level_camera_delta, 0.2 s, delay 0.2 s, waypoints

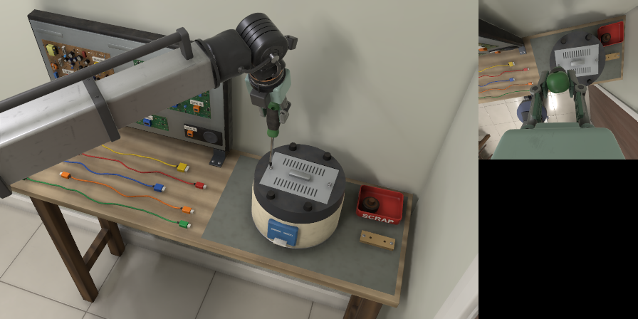R 71 665 749, 16 94 29, 89 0 -47, 32. Base. Camera 986, 0 73 68, 100 0 0

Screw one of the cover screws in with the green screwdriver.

R504500500500377499468 B500500500
